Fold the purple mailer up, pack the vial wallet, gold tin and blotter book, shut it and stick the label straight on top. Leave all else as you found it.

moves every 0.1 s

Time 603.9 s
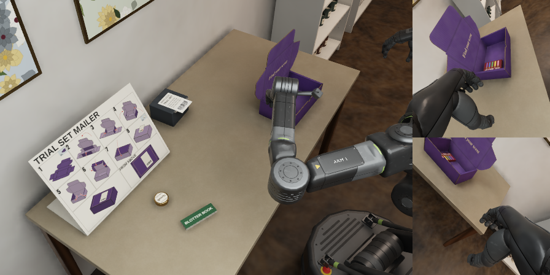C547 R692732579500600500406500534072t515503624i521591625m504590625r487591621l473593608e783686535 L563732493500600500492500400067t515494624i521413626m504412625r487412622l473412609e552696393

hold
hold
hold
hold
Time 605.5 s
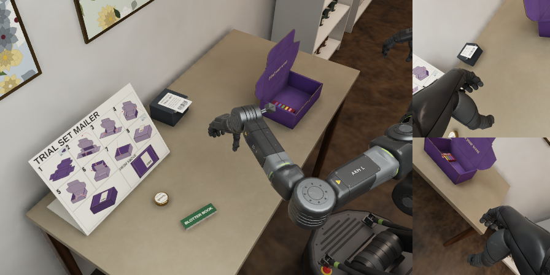C547 R692732579500600501406500534072t515503624i521591625m504590625r487591621l473593608e783686535 L514736463500600500556500417067t515494624i521413626m504412625r487412622l473412609e562691373

L445504468500478500500
L446504469500478501500
L446504469499479501500
L445505469499479501500
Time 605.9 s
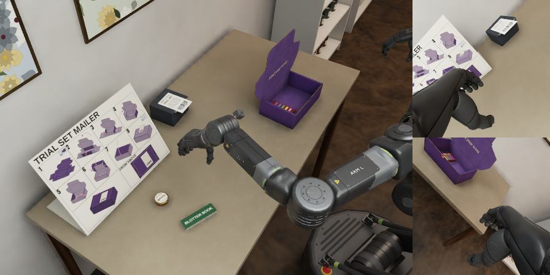C547 R692732579500600501406500534072t515503624i521591625m504590625r487591621l473593608e783686535 L491738448501600500579500439067t515494624i521413626m504412625r487412622l473412609e561693374

L445506469500479501500e491504516
L446509470500479501500e489504521
L452521474500482501500e490507523
L463535480499486500500
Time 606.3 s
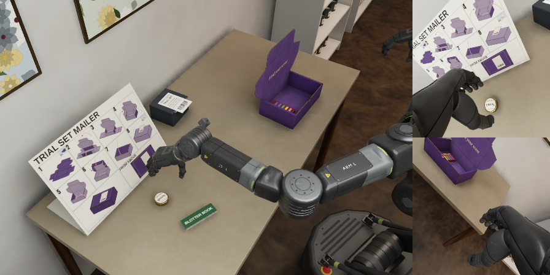C547 R692732579500600501406500534072t515503624i521591625m504590625r487591621l473593608e783686535 L468744435500600501594500465067t515494624i521413626m504412625r487412622l473412609e556695383

L478541488499492501500
L492539497499497501500
L499523501
hold
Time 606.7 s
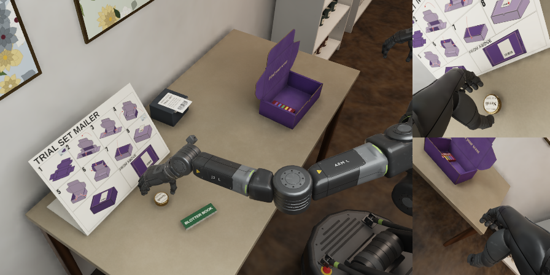C547 R692732579500600501406500534072t515503624i521591625m504590625r487591621l473593608e783686535 L462759431501600500596499472067t515494624i521413626m504412625r487412622l473412609e554700389

hold
hold
hold
hold
L501499501
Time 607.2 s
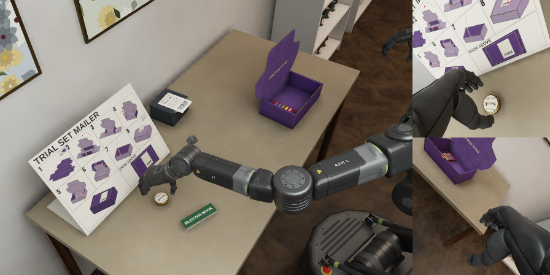C547 R692732579500600501406500534072t515503624i521591625m504590625r487591621l473593608e783686535 L462759432500600500596500472067t515494624i521413626m504412625r487412622l473412609e554700389

hold
L501499501
hold
hold
L500510500
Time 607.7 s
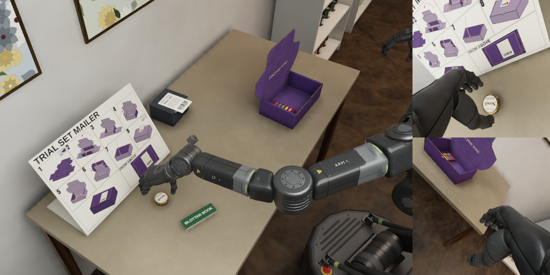C547 R692732579500600501406500533072t515503624i521591625m504590625r487591621l473593608e783686535 L463759432500600500596500472067t515494624i521413626m504412625r487412622l473412609e554700388

L499521500
L499524500
L500519500
L500514500
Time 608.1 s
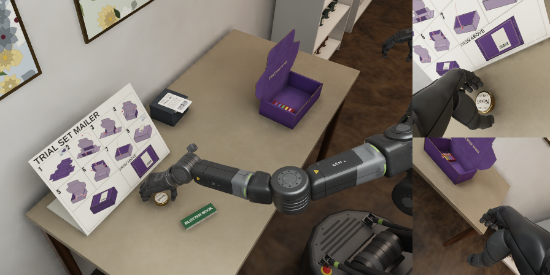C547 R692732579500600501406500533072t515503624i521591625m504590625r487591621l473593608e783686535 L462769432500600500596500472067t515494624i521413626m504412625r487412622l473412609e554703391

L500510500
hold
hold
L501500500500499500500
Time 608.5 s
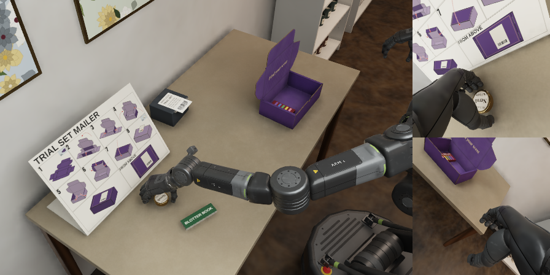C547 R692732579500600501406500534072t515503624i521591625m504590625r487591621l473593608e783686535 L462771432500600500596500473067t515494624i521413626m504412625r487412622l473412609e554704392

hold
L501500500500500500500
Lt500496500i500502500m500503500r500503500l500503500
Lt500490500i500507500m500509500r500508500l500509500
Lt500487500i500511500m500512500r500512500l500512500
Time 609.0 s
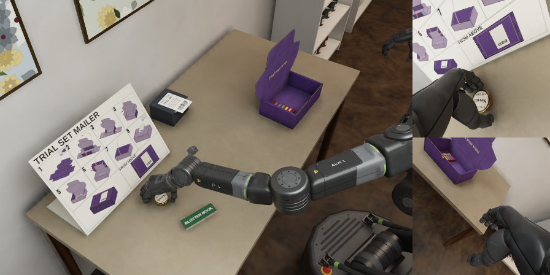C547 R692732579500600501406500534072t515503624i521591625m504590625r487591621l473593608e783686535 L462771432500600500596500473061t515490624i521415626m504415625r487415622l473417609e554704391

Lt500488500i500511500m500512500r500512500l500512500
Lt500490500i500511500m500512500r500511500l500505500
Lt501491499i500503499m500502499r500502500l500499500
L500500500t502479495i500508498m500504498
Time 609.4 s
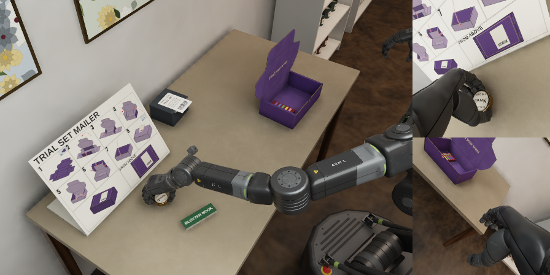C547 R692732579500600501406500534072t515503624i521591625m504590625r487591621l473593608e783686535 L462771432500600500596500473044t515483625i521425626m504423626r487428622l473426609e554704391

Lt503469491i500512497m500506497
Lt502472492m500508498
Lt502471492i499518497m501513498r500504500l500503500
Lt502472492i499518496
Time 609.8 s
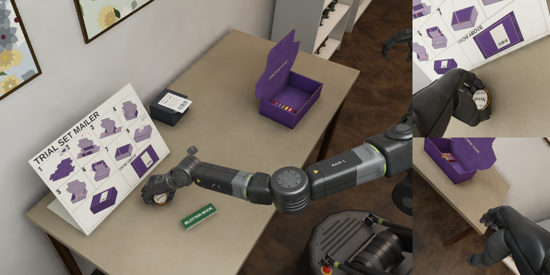C547 R692732579500600501406500533072t515503624i521591625m504590625r487591621l473593608e783686535 L462771431500600500596500473042t515479624i521424625m504421625r487426622l473425609e554704391

Lm501513497r500503500
L500497500
L501483500
L501465501
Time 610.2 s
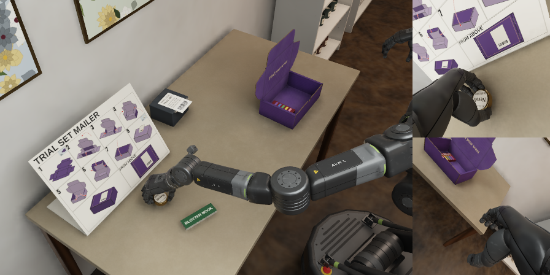C547 R692732579500600501406500534072t515503624i521591625m504590625r487591621l473593608e783686535 L462768432500600500596500473042t515480624i521424625m504422625r487429622l473427609e554703390

L502450502
L507443504500501500500
L519447514500502500500
L532458524500503500500
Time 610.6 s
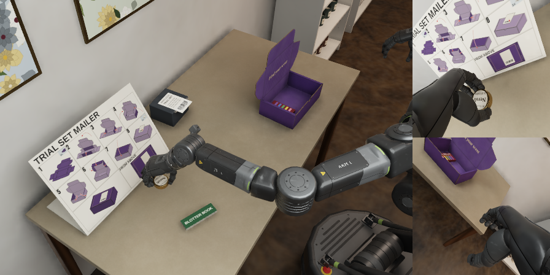C547 R692732579500600501406500534072t515503624i521591625m504590625r487591621l473593608e783686535 L466746434500600500596500472042t515480624i521424625m504422625r487429622l473427609e555696385

L542475532500504500500
L548489536500505499500
L551498538500505499500
L552500539500505499500e502495495
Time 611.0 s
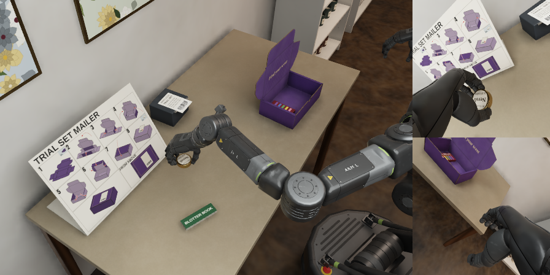C547 R692732579500600501406500534072t515503624i521591625m504590625r487591621l473593608e783686535 L485739449499600500594501466042t515480624i521424625m504422625r487429622l473427609e558694379

L552501539500505499500
L551500539500506499500
L552501539500506499500
L551500539500505499500
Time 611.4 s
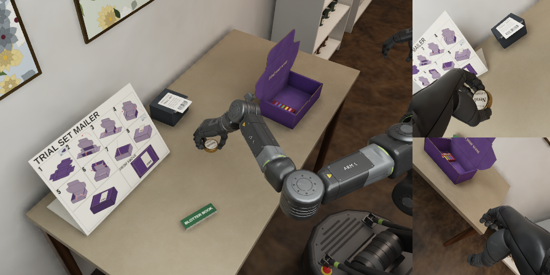C547 R692732579500600501406500533072t515503624i521591625m504590625r487591621l473593608e783686535 L507740466499600500591501458042t515480624i521425625m504422625r487429622l473427609e557694381

L551500539500505499500
L551500538500505500500
L550500537500505500500
L550500538500505499500e490506535
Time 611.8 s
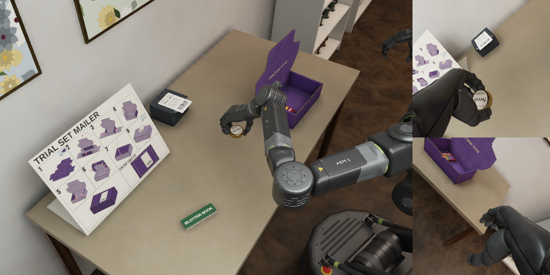C547 R692732579500600501406500534072t515503624i521591625m504590625r487591621l473593608e783686535 L529740483499600500588501452042t515480624i521425625m504422625r487429622l473427609e553697391

L549500541500506499500e490506541
L546499542500506500500e492507547
L544500544500505499500e495508552
L542499546500505499500e499507557
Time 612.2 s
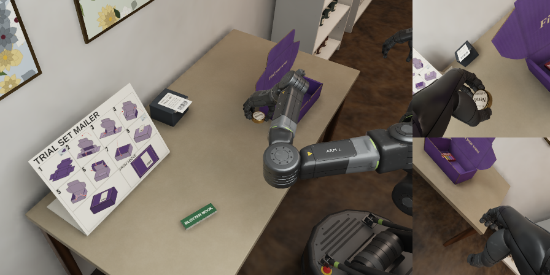C547 R692732579500600501406500534072t515503624i521591625m504590625r487591621l473593608e783686535 L549740501500600500584500445042t515480624i521425625m504422625r487429622l473427609e549700411

L540499547500505500500e503506559
L539499547500505500500e507505558
L539499549500505500500e511503558
L539499549501505500500e516502557
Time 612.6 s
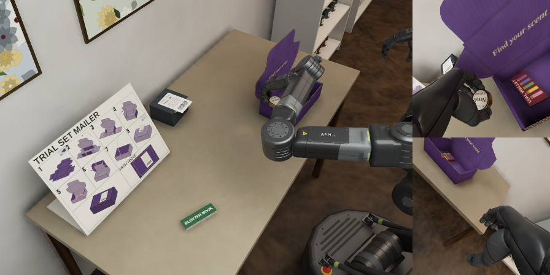C547 R692732579500600500406500534072t515503624i521591625m504590625r487591621l473593608e783686535 L566740523500600500579500439042t515480624i521425625m504422625r487429622l473427609e551702436

L539499548501505500500e520501555
L538498548501505500500e523499552
L538498548501505500500e527498551
L538499548501504500500e531498549
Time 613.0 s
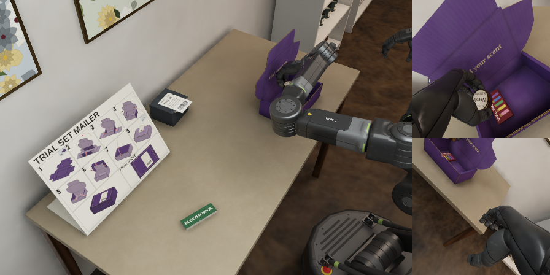C547 R692732580500600500406500534072t515503624i521591625m504590625r487591621l473593608e783686535 L583739545500600500574500433042t515480624i521425625m504422625r487429622l473427609e561702460

L538501547500504500500e535498546
L537504545500505500500e537499541
L527513534501504500500e529504528
L515521519
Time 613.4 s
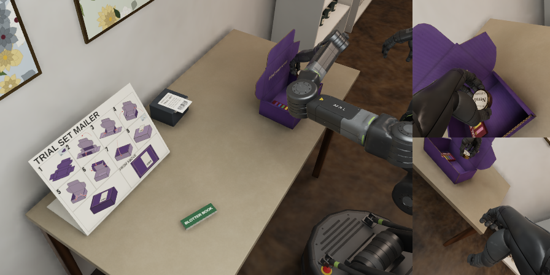C547 R692732580500600500406500534072t515503624i521591625m504590625r487591621l473593608e783686535 L597742564500600499570499429042t515480624i521425625m504422625r487429622l473427609e575702477

L506516507501501500500
L501505501
hold
hold
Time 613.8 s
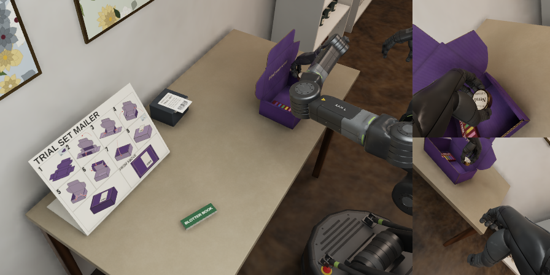C547 R692732579500600500406500533072t515503624i521591625m504590625r487591621l473593608e783686536 L599747566500600500570500428042t515480624i521425625m504422625r487429622l473427609e577704479

hold
hold
L499499498
L499499497
hold
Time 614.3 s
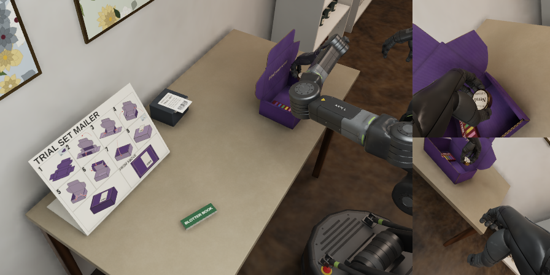C547 R692732580500600500406500534072t515503624i521591625m504590625r487591621l473593608e783686536 L599747566500600500570500428042t515480624i521425625m504422625r487429622l473427609e577704478

hold
Lt501471491i499516497
hold
L499509498
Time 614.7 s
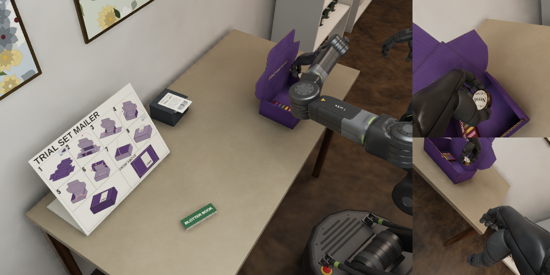C547 R692732580500600500406500534072t515503624i521591625m504590625r487591621l473593608e783686536 L599747566500600500570500428042t514480624i521424625m504422625r487429622l473427609e577704478

L499529499r500504499
L500542499
L500543499e506520498
L500534499t502474493i499515497r501501500e505515498
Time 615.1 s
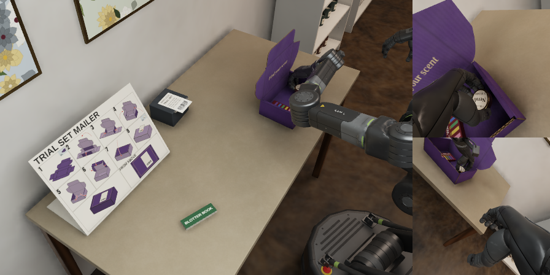C547 R692732580500600500406500534072t515503624i521591625m504590625r487591621l473593608e783686535 L599764566500600500570500428042t514480624i521424625m504422625r487430621l473427609e579712477

L500524499t501478495i499512498m501511498e504511499
L500514498t501480495m501510498
Lt501479495
Li499511498
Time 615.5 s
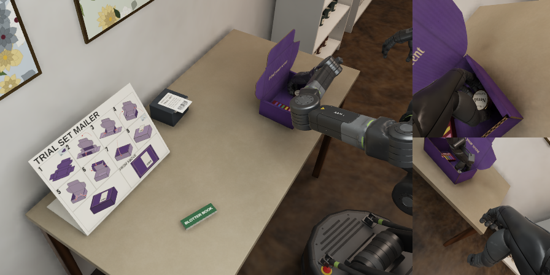C547 R692732580500600500406500533072t515503624i521591625m504590625r487591621l473593608e783686536 L599770566500600500570500428042t514480624i521425625m505422625r488430622l473427609e579716477

L500499499t502477495i499512498
Lt502474493i499514497m500511497
Lt503471492i499515497m500512497
Lt503470491i499516497
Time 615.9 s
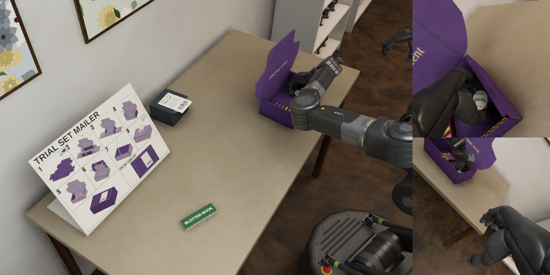C547 R692732580500600500406500533072t515503624i521591625m504590625r487591621l473593608e783686536 L599770566500600500570500428042t514480624i521425625m504422625r488430622l473427609e580716477

R500498497
hold
R500498498
hold
Lt501478495i500513498m501511498
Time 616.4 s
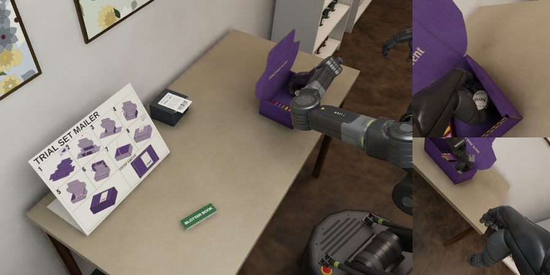C547 R692732579500600500406500533072t515503624i521591625m504590625r487591621l473593608e784686535 L599770566500600500570500428042t515480624i521424625m504422625r488430622l473427609e580716477

Lt501484497i500509499m501508499r500501500
Lt500495499i500503499m500503499r500501500
Lt500500499i499499500m499500500r500499500l500499500
Lt500501500i499498500m500499500r500498500l500498500
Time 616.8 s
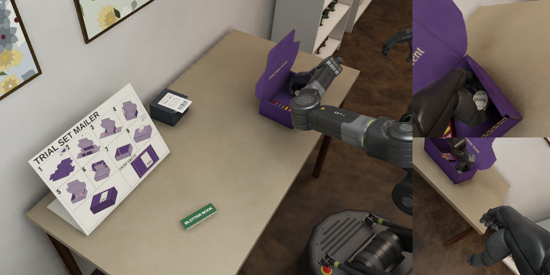C547 R692732579500600500406500534072t515503624i521591625m504590625r487591621l473593608e784686535 L599770566500600500570500428045t515482624i521423625m504421625r488429622l473426609e580716477

Lt500501500i500498500m500498500r500497500l500497500
Lt500501500i500498500m500497500r500497500l500497500
Lt500506500i500495500m500494500r500493500l500493500
Lt500508500i500493500m500492500r500488500l500489500
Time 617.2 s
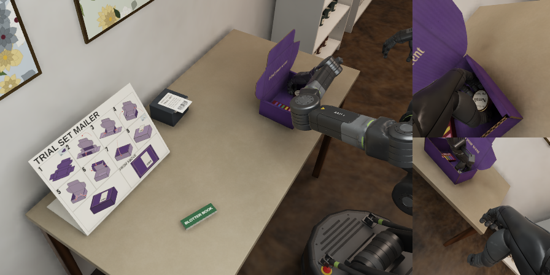C547 R692732579500600500406500534072t515503624i521591625m504590625r487591621l473593608e784686535 L599770566500600500570500428053t515486624i521419626m504417625r487423622l473420609e580716477

Li500495500
hold
Lm500499500
hold
L500497499
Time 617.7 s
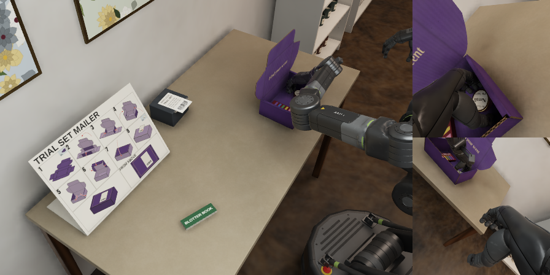C547 R692732579500600500406500533072t515503624i521591625m504590625r487591621l473593608e784686535 L599770566500600500570500428063t515491624i521416626m504412625r487415622l473413609e580716477

L500492499
L500484499m500501500
L499472499m500502500
L499461498m500504500
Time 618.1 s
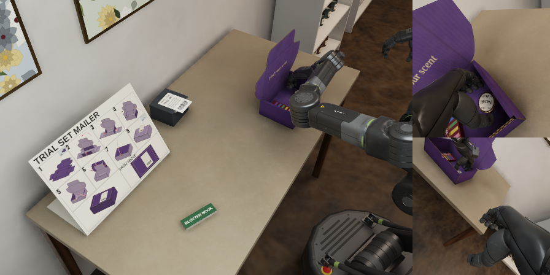C547 R692732579500600500406500533072t515503624i521591625m504590625r487591621l473593608e784686535 L599761566500600500570500428062t515491624i521416626m504413625r487415622l473413609e579713477

L498452496m500503500e493475502
L494449490e489473498
L483457476e477480483
L473471461500501500500e467489469
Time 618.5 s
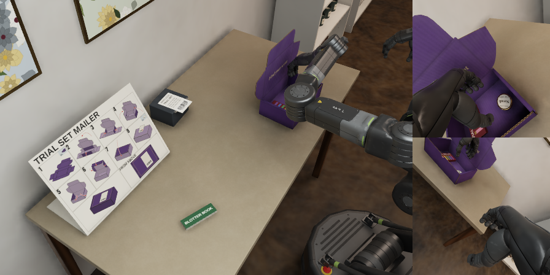C547 R693732579500600500406500534072t515503624i521591625m504590625r487591621l473593608e784686535 L594742559500600500569501428061t515491624i521416626m504416625r487415622l473413609e572703474

L465484452500502500500e463496458
L464495449e466501452
L464500449e469502448
L464501449499502499500e473501445
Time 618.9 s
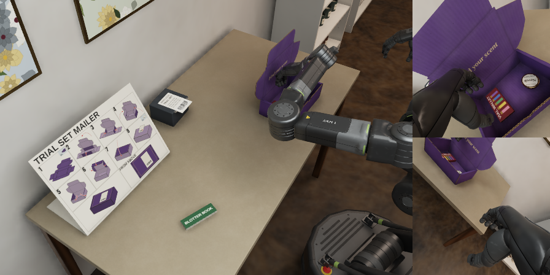C547 R692732579500600500406500533072t515503624i521591625m504590625r487591621l473593608e784685535 L579740537500600501568501427061t515491624i521416626m504416625r487415622l473413609e557702453

L464501449e477500442
L463500448500501500500e481498438
L464500449500501500500
L464500450499502500500
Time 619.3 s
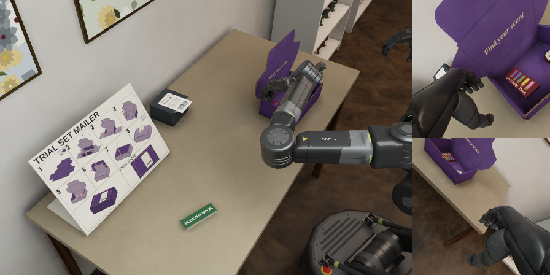C547 R692732579500600500406500533072t515503624i521591625m504590625r487591621l473593608e784686535 L564740515500600501566501425061t515491624i521416626m504416625r487415622l473413609e550702427

L464500450499502500500
L464500449
L464500449500501500500
L464500449500502500500
